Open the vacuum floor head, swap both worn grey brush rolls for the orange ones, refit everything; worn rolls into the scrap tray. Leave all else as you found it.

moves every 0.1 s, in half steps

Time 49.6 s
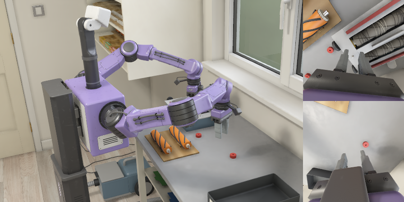C523 R561708626501600500573500569040e516645555 L542714717500600500548500588030e462639735

R446478476500590500500 L489494634502616500500
R462484483500564500500 L491494622500606500500
R480492490498536502500 L493494601500586500500
R491498496 L495498570500560500500e487524529
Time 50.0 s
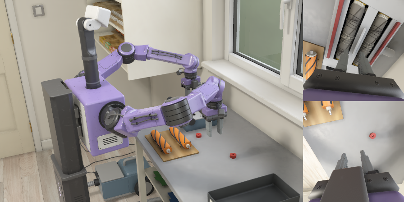C523 R554705623501600500594499534040e511642550 L540713736500600500587500550030e458645746

L499498537502534500500e493518518
Le497508507
R500500500 L500498502
hold
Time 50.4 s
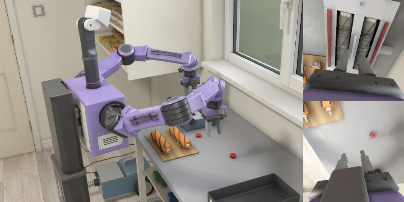C523 R554705622500600500595500531040e511642551 L540713742500600500595500531030e457647748

hold
L498520500
L498540500
L498556500
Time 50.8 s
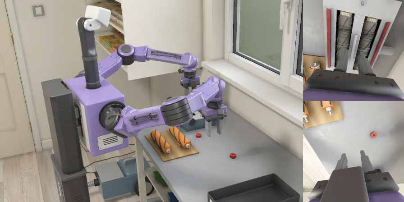C523 R554705622500600500595500531040e511642551 L540716742500600500595500531030e457647748

L500558500
L500550500
L498540500
L498524500
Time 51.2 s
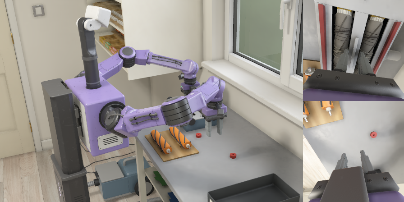C523 R554705622500600500595500531040e511642551 L540724742500600500595500531030e458651748

hold
L500504500
hold
L500500500500500500470
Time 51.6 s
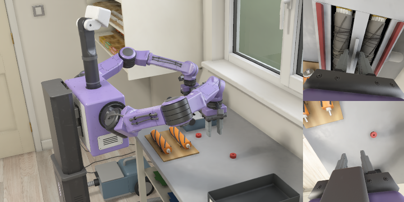C523 R554705622500600500595500531040e511642551 L540726742500600500595500531030e458651748

hold
hold
hold
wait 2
L498472500
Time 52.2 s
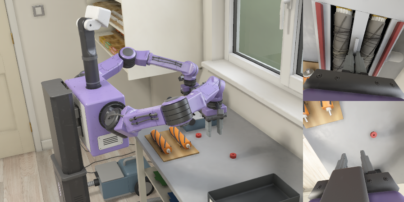C523 R554705622500600500595500531040e511642551 L540726742500600500595500531007e458651748

L488446500e483476509
L451440501e451460534
L406456500e417454558
L370480500
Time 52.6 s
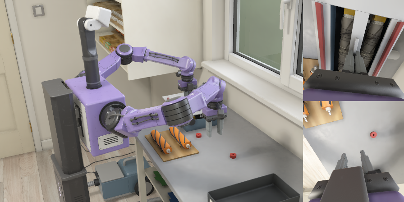C523 R554705622500600500595501531040e511642551 L534719742501600501595499531007e452646753

L351492500
L345498501
L343500499e367488558
L343500499e363502553
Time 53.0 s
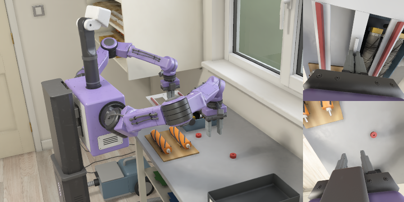C523 R554705623500600500595500531040e511642551 L510718743501600501595499531007e431640764

L347508499e364518546
L374542500e395532536
L408580499e436544526
L449606500e481546518
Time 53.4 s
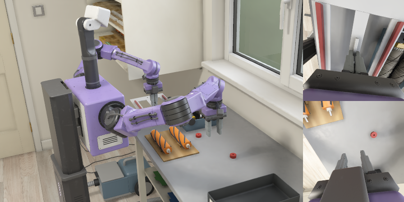C523 R554705622500600500595500531040e511641551 L490721743501600500595499531007e412645771

L479608498e512538510
L494588499e520530506
L498562498
L498534500
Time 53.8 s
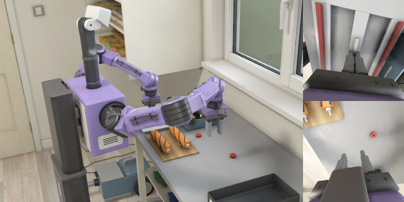C523 R554705622500600500595500531040e511642551 L486738743500600500595500531007e414650772

hold
hold
hold
R501504528502500500500 L500500500500500500523
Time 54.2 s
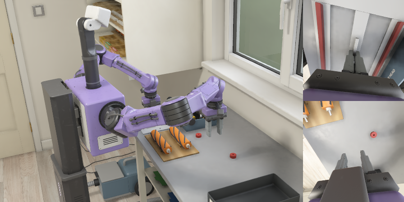C523 R554705622500600500595500531040e511641551 L486740743500600500595500531007e415651772

R503508560506500501500 L500496500
R505512599511500502500e535484569 L500472500
R506514625513500504503e543488586 L502440502
R506516639515500503500e545494597 L509402506
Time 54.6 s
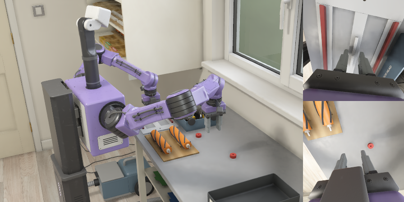C523 R555707638498600505595500531043e516639560 L486735743500600500595500531030e414650772

R505518644515500503500e543498606 L521382512
R505518646517500505500e539504609 L549390531
R506518648517500505500e533510610 L577414552
R508518649517500505500e527516611 L603450570
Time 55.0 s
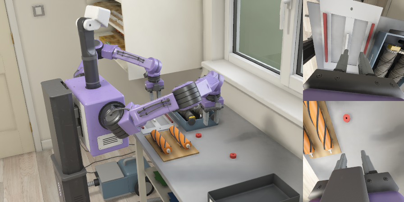C523 R556710661496599513595500531043e523639577 L494718748500600500595500531030e414644770

R508520649517500503500e522522614 L617478578500500502512
R508518649517500503500e518532615 L621494581
R506518648517500503500 L619500577
R506516648517500505500 L602502566
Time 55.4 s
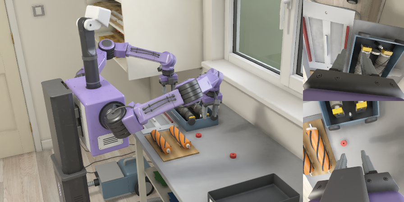C523 R557713685493598521595500531043e526643596 L513716761499600500595501531042e430643766

R506516648515500505500 L579504552
R507516645515500503500 L549504533
R506516639515500503500
R504512619515500501500
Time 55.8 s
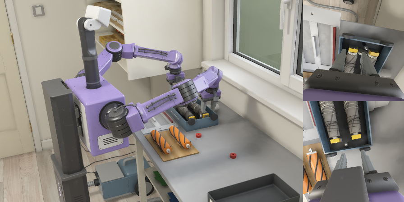C523 R558716708490595528595501531043e524652617 L521717767499600500595501531042e439646762

R503510593513500502500
R503506558 L500498498500500498500
L500498498
hold
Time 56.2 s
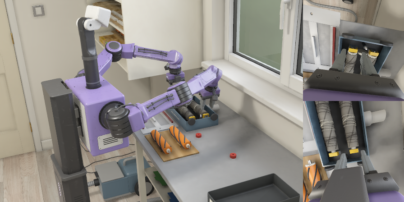C523 R558717718489594532595500531043e519658630 L521717767500600500595500531042e439646762

hold
hold
R502520500 L500522500
R502540500 L500544500
R502560500 L500562500e507530507
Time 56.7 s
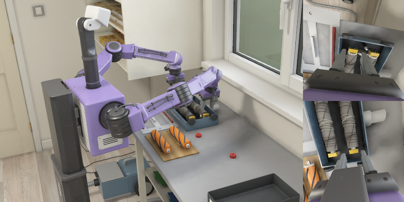C523 R558719718490594532595500531043e519660630 L521719766500600500595500531042e439647762

R502562500 L500562500
R500552500 L500554500
R498542498 L498542498
R498524498 L500526498
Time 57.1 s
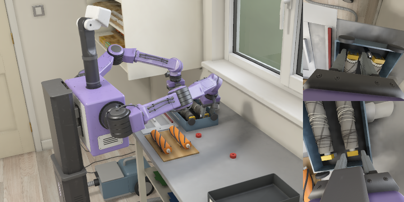C523 R559728718489594532595500531043e519664631 L521728766500600500595500531042e441651763

hold
L500504500
hold
R500500500500502500476 L500500500500500500477
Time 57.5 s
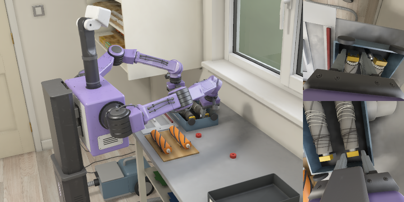C523 R558730718490594532595500531043e519664631 L521730766500600500595500531042e441652763

L500498500
hold
R502500500500500500500
hold
L500492500
L500482500
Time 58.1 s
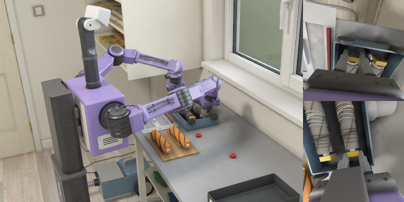C523 R558730718490594532595500531031e519664630 L521730766500600500595500531031e441652763

L500472500
R502498500 L500462500
R502492500 L500476500
R502484500
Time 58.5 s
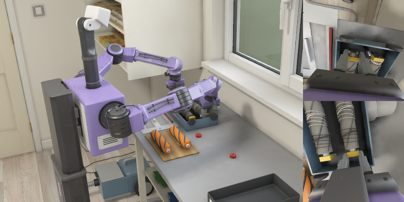C523 R558730718490594532595500531031e519665631 L521726766500600500595500531031e440650763

R502472500e503494495
R500470500
R500476500
hold
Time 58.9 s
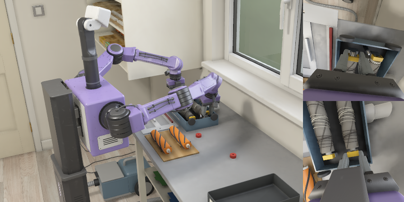C523 R559726718490594532595500531031e520663630 L521725766500600500595500531031e440649763

hold
hold
hold
R502470491 L497474493
R507446474 L492450479
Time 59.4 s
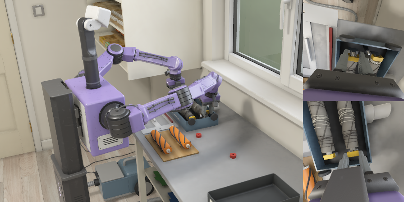C523 R559725718490594532595500531031e520663630 L521725766500600500595500531031e440649763

R518436435 L481440445
R529452395 L468452408e472464501
R538474367 L459472380
R543490353 L455486368
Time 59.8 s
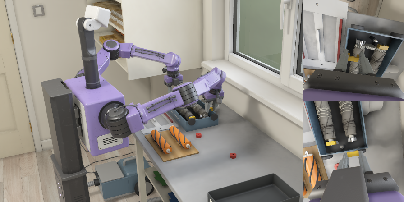C523 R563716705490594533595499531031e525654615 L517717755501600500595499531031e436643763

R545504351e526486367 L454496366
R542516356e520500378 L452502365
R536552377 L452510365
R527586405498498500500 L455522370
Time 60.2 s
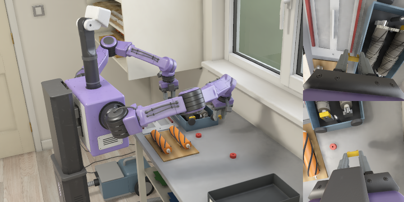C523 R570718682490594533595499531031e529653595 L510716733500600500595500531031e434638761

R516610444 L464556395e528498485
R507610474 L474588426e537520491
R503590493 L486604458e538536497
R500566500 L492598481e535538500
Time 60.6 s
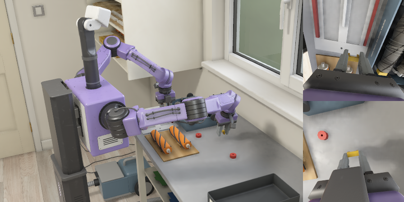C523 R572735674489594532595500532031e530660591 L505728719500600500595500531031e439639758

R500536500 L497576494e525534501
L498554498
L500530500
L500514500
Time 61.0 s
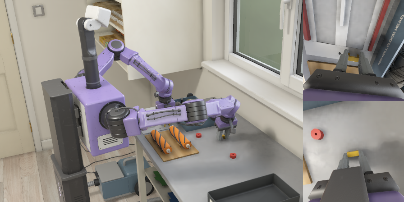C523 R572739674490594532595500531031e530662592 L504738718500600500595500531031e443643759

hold
L500500500500498500500
hold
hold
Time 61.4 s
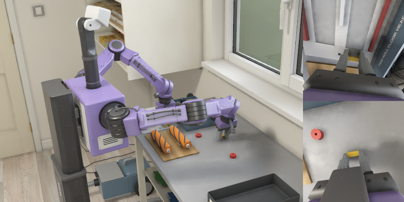C523 R572739674490594532595500531031e530662592 L505739718500600500595500532031e443643758

hold
R500500500500500500511 L500500500500500500511
hold
hold
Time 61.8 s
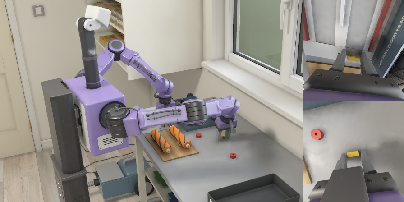C523 R572739674490594532595500531042e530662592 L505739718500600500595500532042e443643758

hold
R500486500 L500484500
R500460500 L500458500
R496426503 L503424506
R491394508e492454489 L509394515e465460500
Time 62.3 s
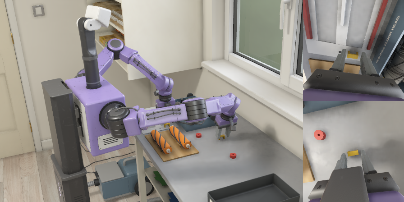C523 R572735675490594532595500531042e530659591 L505734718500600500595500532042e441641758

R476386525498500500500e490448502 L523390536e466468502
R456398549494500499500e488448525 L541406565e476486504
R437428575489500498500e487452551 L558438593e495504505
R422462594487500496500 L572468610e513520504
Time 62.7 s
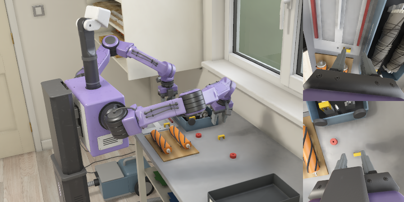C523 R566718681490595530595500531042e528651594 L510718726500600500595500532042e437637759

R416486602487500496500 L577490618e527530501
R412498602487500496500 L578500620e536538497
R413502600487502496500 L578502620502502500500
R413502600487500496500 L578502620
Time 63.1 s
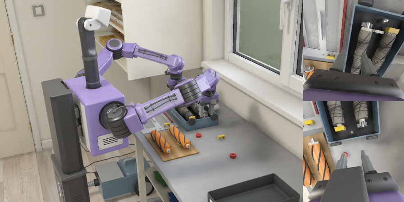C523 R552716697492597522595500531042e525647608 L523716745499600499595501532042e442643759

R422502590489500496500 L578504622
R435502576491500496500 L578504620
R455502551 L571504607
R475500527 L559502586
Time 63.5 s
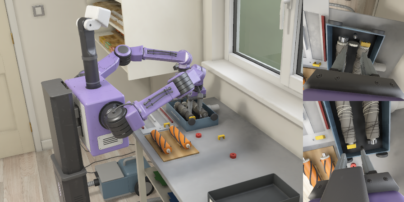C523 R541717711495598516595500531042e519646623 L535716765499600499595501531042e453651753

L542502559
hold
hold
R500500500 L503500504
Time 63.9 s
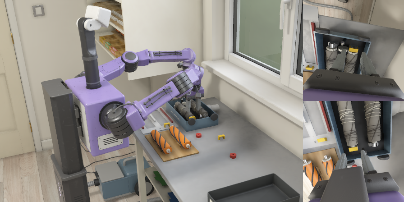C523 R540716712495598517595500531042e519646624 L540717772500600500595501531042e461657747

hold
hold
R500522500 L500522500
R500542500 L500542500
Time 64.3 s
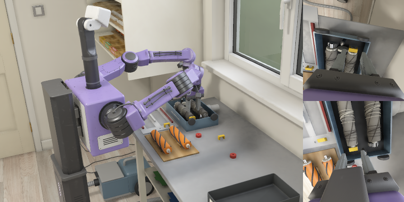C523 R540717712495598517595500531042e519646624 L541717773500600500595500531042e461657747

R500560500e509532506 L500560500
R500564500500498500500 L500564502
R500556500 L500556500
R500544498 L500544500
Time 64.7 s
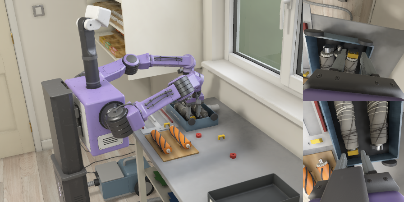C523 R540726712495598517595500531042e520651625 L540726773500600500595500531042e461661748

R500526498 L500524500
L500512500
hold
hold
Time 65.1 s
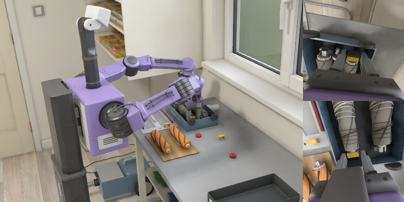C523 R540730712495598517595500532042e520652625 L541730773500600500595500531042e461663748

hold
R500500500500500500477 L500498500500500500477
hold
hold
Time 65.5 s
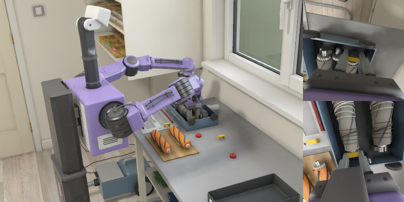C523 R539730712495598517595500532031e520652625 L540730773500600500595500531031e461663748

hold
L500496500
L500488500
L500478500
L500466500
R500496500 L500470498
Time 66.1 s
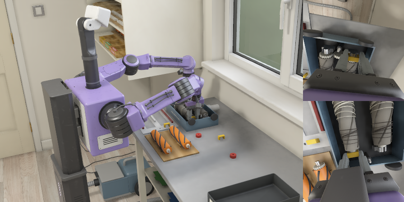C523 R539730712495598517595500532031e520652625 L540727773500600500595500531031e461661748

R500488500 L500482500
R500478500
R500466500
R500470500
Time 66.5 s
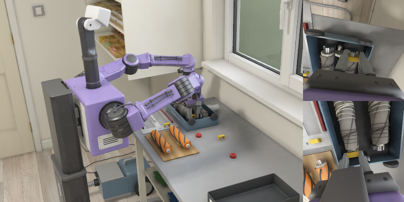C523 R539727712495598517595500531031e520651625 L540725773500600500595500531031e461660748

hold
hold
hold
hold
hold
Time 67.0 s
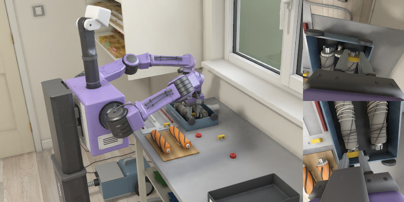C523 R540725712495598517595500532031e520650625 L540725773500600500595500531031e461660748

R502472489 L492472491e485484515
R507446474 L484448481
R517438440 L461438455
R527452405e521460408 L436450429
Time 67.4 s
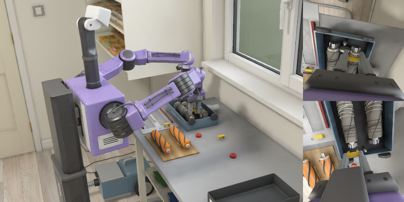C523 R541718707495598517595499531031e520646621 L537718769500600500595500531031e457655751

R535476375e527470387 L413474405
R542490360e527482373 L402488390
R543502353e520490368 L399498385
R543512353e512498371 L397500385
